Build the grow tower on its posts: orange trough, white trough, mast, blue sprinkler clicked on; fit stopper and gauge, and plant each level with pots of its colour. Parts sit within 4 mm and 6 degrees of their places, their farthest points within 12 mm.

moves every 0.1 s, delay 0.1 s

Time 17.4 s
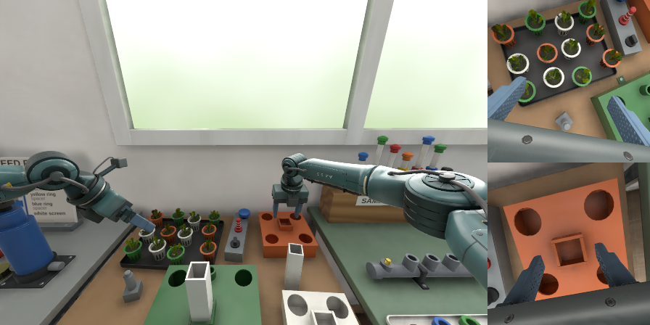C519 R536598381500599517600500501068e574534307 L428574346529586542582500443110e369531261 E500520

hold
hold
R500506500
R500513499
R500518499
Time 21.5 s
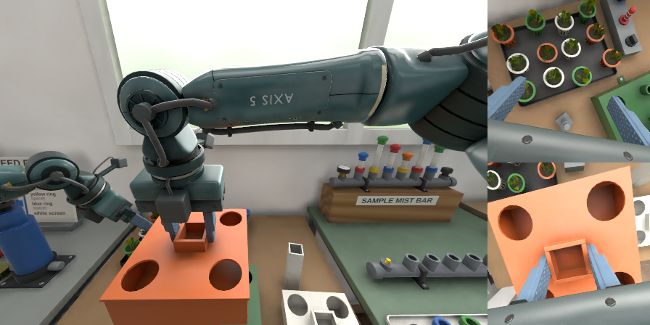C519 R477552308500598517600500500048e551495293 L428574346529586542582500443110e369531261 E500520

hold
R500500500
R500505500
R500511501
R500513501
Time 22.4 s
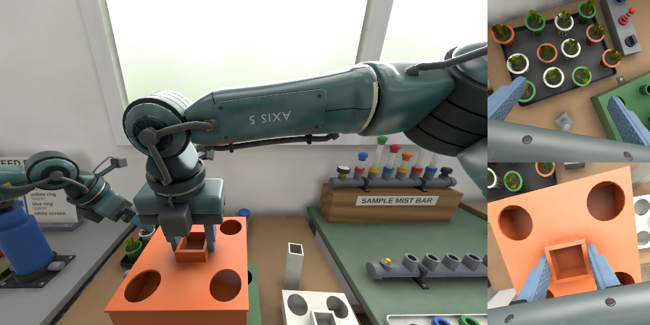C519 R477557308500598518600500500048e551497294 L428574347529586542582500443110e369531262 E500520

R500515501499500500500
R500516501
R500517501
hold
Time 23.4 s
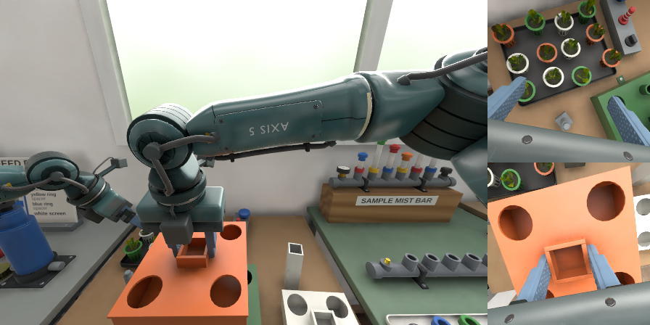C519 R477560309500598518600500500048e551498295 L428574347529586542582500443110e369531262 E500520

hold
hold
hold
R500501500500500500521
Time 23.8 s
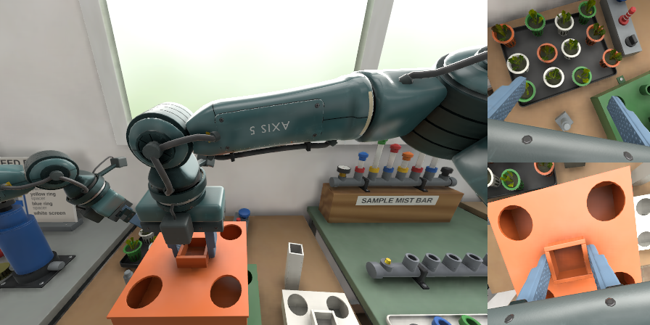C519 R477560308500598517600500500048e551498295 L428574346529586542582500443110e369531261 E500520

R500500500
hold
hold
hold
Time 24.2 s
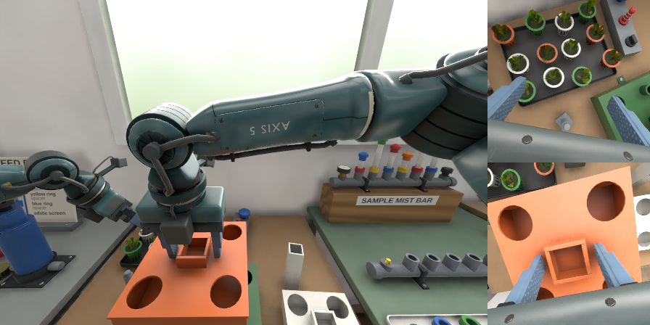C519 R477560308500598518600500500069e551498295 L428574346529586542582500443110e369531261 E500520

R500499500
R501495499500498500500
R502490498501495500500 L502500501
R505487498501492500500 L510498503499503501500
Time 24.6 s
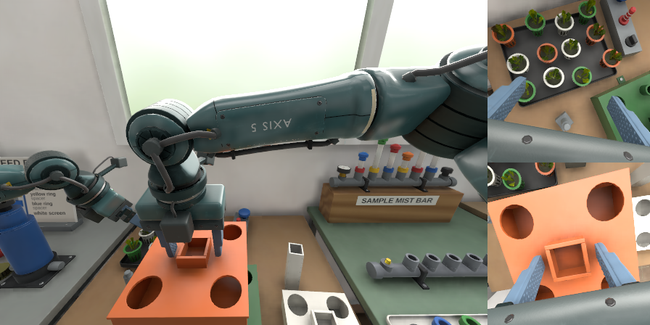C519 R477559308500598518600500502069e552498295 L428574347529586542582500443110e369531261 E500520

R509486499502490500500 L521496506497506502500
R515487501502487500500 L535495510496510503500
R519490501503484500500 L545493513495513504500e527480539
R523494500503482501500 L549493513495515505500e533480541
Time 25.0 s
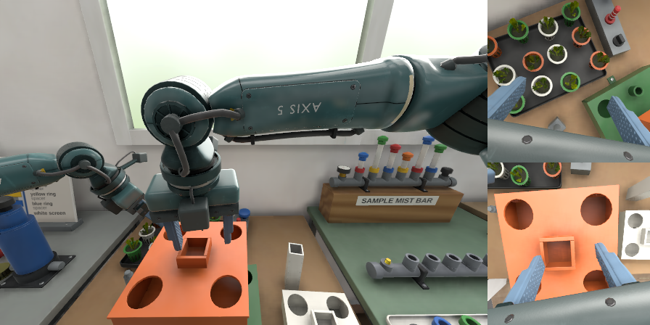C519 R482553308496598520598500520069e558496294 L439572350531589534575500434110e374527270 E500520

R527497499503482501500 L551493511496516505500e536484539
R531500498502482501500 L552495509497517504500e537489535
R533504497502482501500 L552496507498518503500
R535509496502482501500 L552497505498518503500
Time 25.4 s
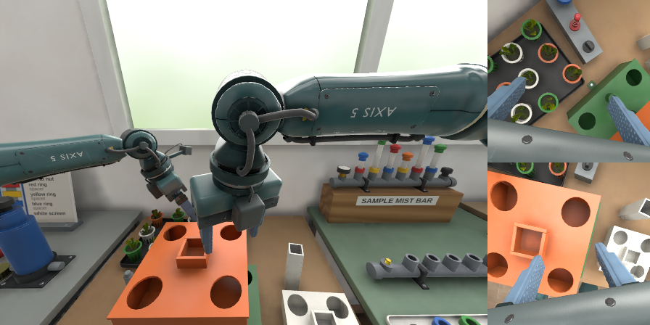C519 R494552307488597522589500546069e573499293 L462570354531593521556500417110e389520287 E500520

R537513494502482501500 L553499504499517503460
R537520494502482501500 L554501502500517502460
R535526495502482502500e545528486 L554503498500516502460
R533530496502482502500 L553506494500515501460
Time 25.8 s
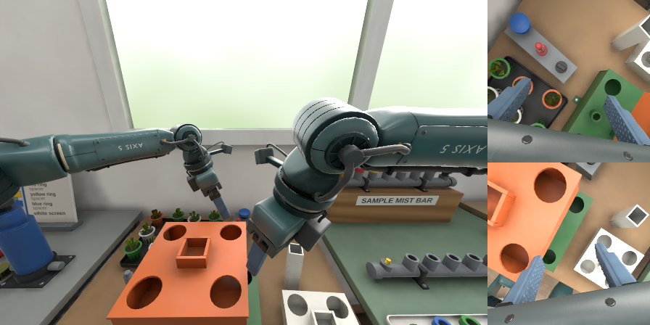C519 R510559305480596521573500569069e593509290 L485569355532594510532500405094e408519299 E500520

R531532497502482503500 L552509490500515501500
R527533498502483503500 L549512486500515500500e536504511
R524533499503483504500 L548514482500514499500
R522532500503482504500 L547515478500514499500
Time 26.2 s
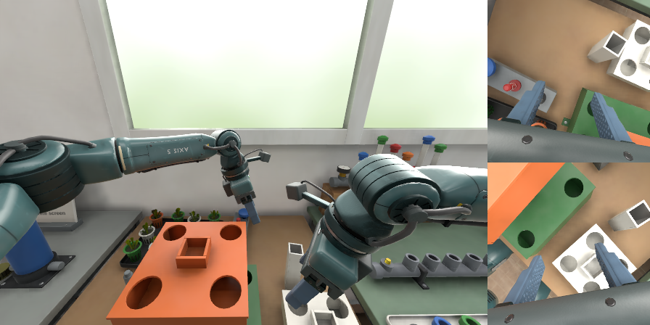C519 R523573303470594518552500586069e611524281 L508574350532595502509499400059e425521306 E500520

R521530501502482505500 L546517477500515499500
R520529501502482505500 L542516478501514499500
R519528501502483505500 L536514480500512499500
R517525501502484505500 L527511484500509499500
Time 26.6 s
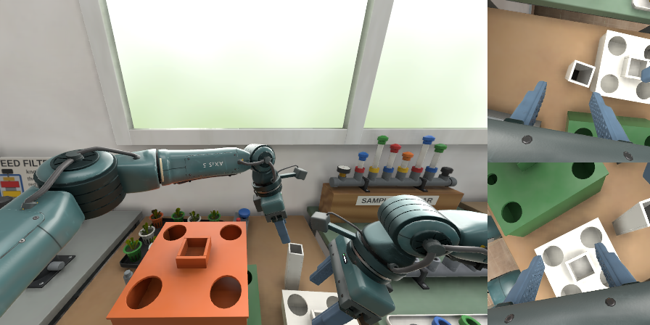C519 R532587303458590511527500596069e623537269 L527581340533594495488499401059e439525309 E500520

R515522502501486505500 L519508489500506499500
R511517502501489504500 L510503495
R507512500500492503500 L503501498500501500500
R504506500500496501500
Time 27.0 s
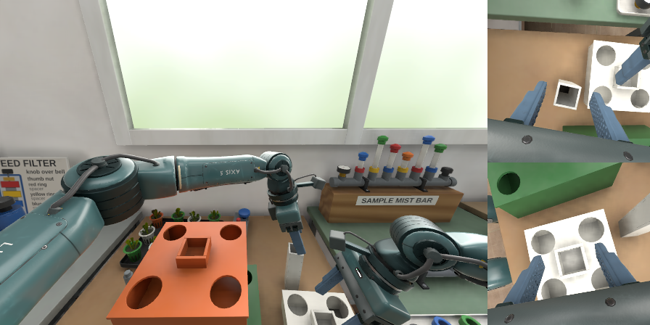C519 R538595304450587504508500600069e627544260 L534583336533594493480499402059e446528309 E500520

hold
hold
hold
L499508500
L499517500
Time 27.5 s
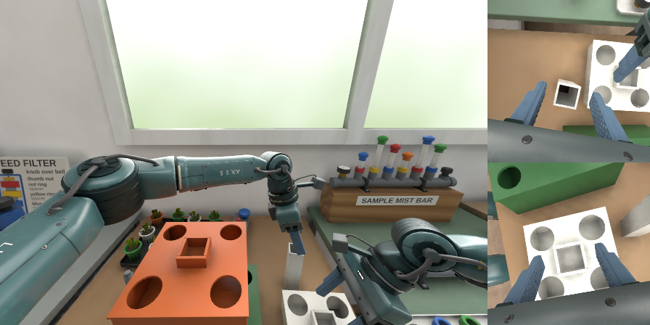C519 R538596304450586503506500600069e628544259 L534583335533594493480499402059e446528309 E500520

L499523500500500501500
L499524500
L499521499500501500500
L499515500500501500460
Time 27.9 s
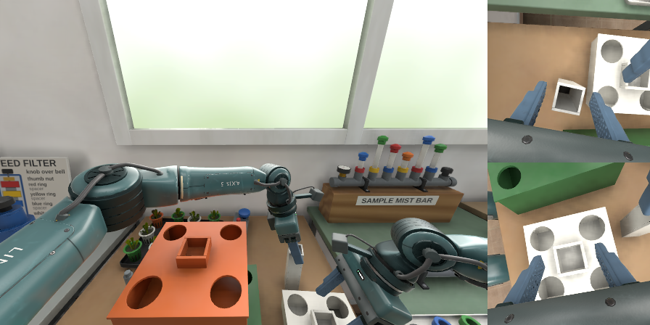C519 R538596304450587503506500600069e627544259 L533592335532594492480499402059e446532310 E500520

L500508500500500500460
L500502500500500500460
L500500500500500500460
L500500500500500500464
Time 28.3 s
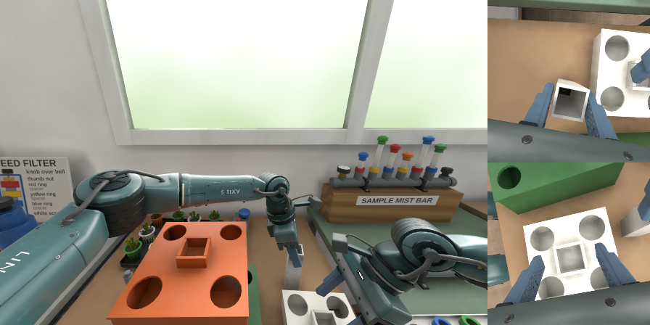C519 R538596304450587503506500600069e627544259 L533596335533594492479499402036e446535310 E500520

hold
L500498500
L499488499500499500500
L497476497
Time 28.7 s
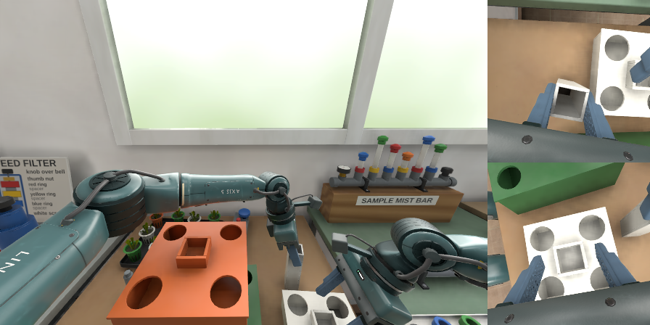C519 R538596304450587503506500600069e627544259 L533596335532594492479499402035e446534310 E500520

L493463493500499500500e490476496
L489454488500499500500e485470494
L485450485500499500500
L484450484500498500500
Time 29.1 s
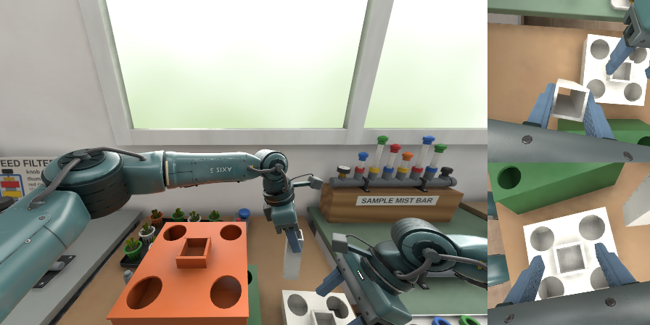C519 R538596304450587503506500600069e627544259 L529579332533594493481500402035e442525309 E500520

L484450484499498500500
L483450483499498500500
L481450484500497500500
L480451484500497500500
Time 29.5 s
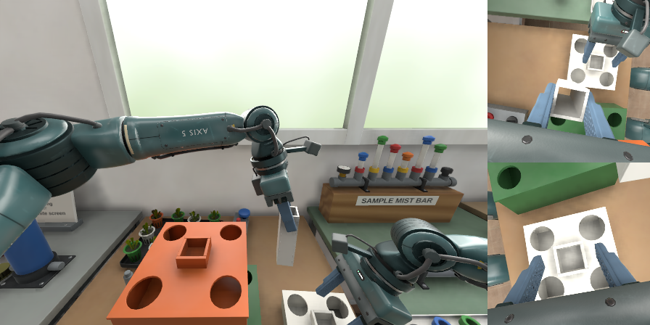C519 R538596304450587503506500600069e627544259 L522557325533594494485499401035e433514304 E500520

L477453483500497499500e479477484
L473456483500497499500e477479483
L468459483500497500500e474483482
L464464483499497500500e472487482
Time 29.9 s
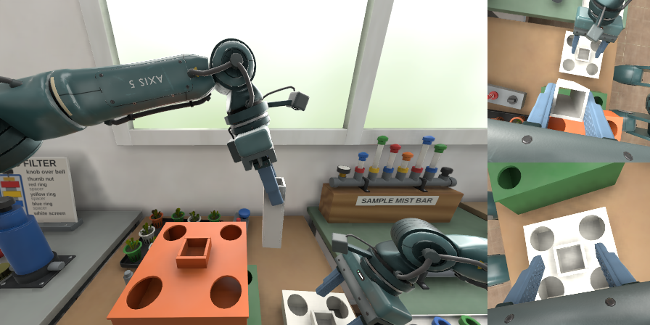C519 R538596304450587503506500600069e628544259 L511537318534594497490500401035e424504297 E500520

L458472484499496500500
L453482485500496500500
L453492487500496500500
L456499489500497501500
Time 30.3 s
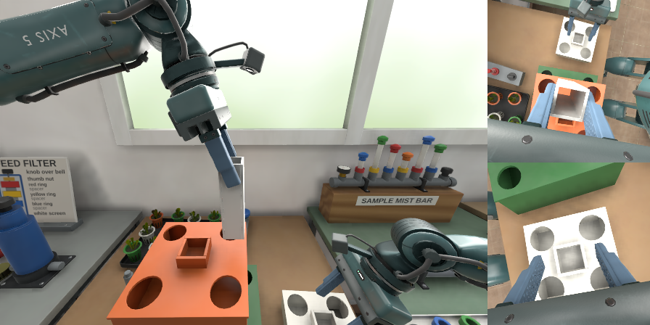C519 R538596304450586503506500600069e628544259 L492526311534594499496500400035e408501289 E500520

L466502492500498501500
L477503495500498500500
L488502497
hold
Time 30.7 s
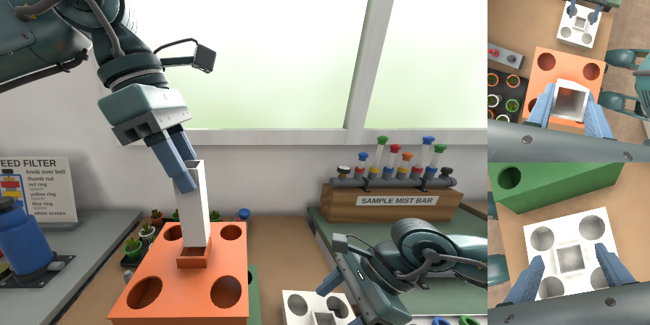C519 R538596304450587503506500600069e628544259 L478526308534594500499500400035e396505283 E500520

hold
hold
R500507499 L500507500500500501500e499499498
R500513499 L499513500
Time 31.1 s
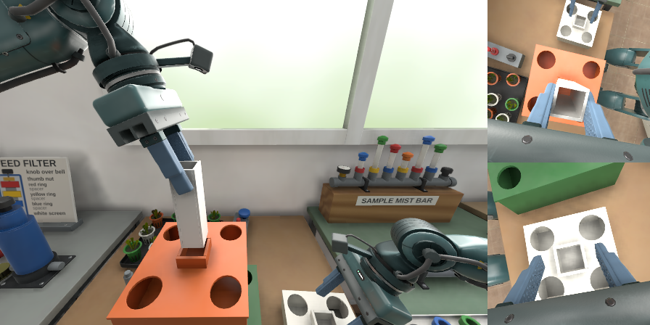C519 R538597304450587503506500600069e628544259 L478527308534594500499500400035e395505283 E500520

R500517499 L499514500
R500518500 L499514500
R500516500e499501503 L500513500499499500500
R500512500500500500460 L501515501
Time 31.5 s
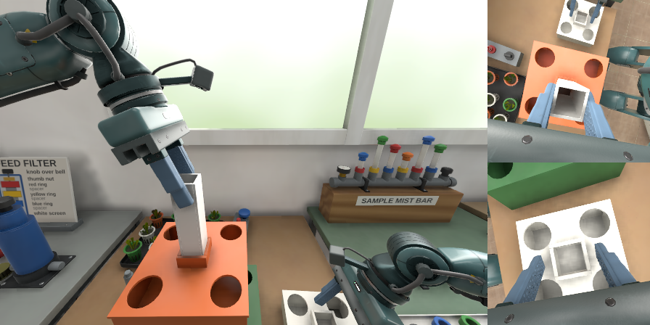C519 R538604303450587503506500600069e627546260 L478532307533594500500500400035e393507282 E500520

R500506501500500500460 L501516501500500501500
R500502500499500500460 L502516500
R500500501500500500460 L502516500500500501500
R500500501500500500460 L502517501
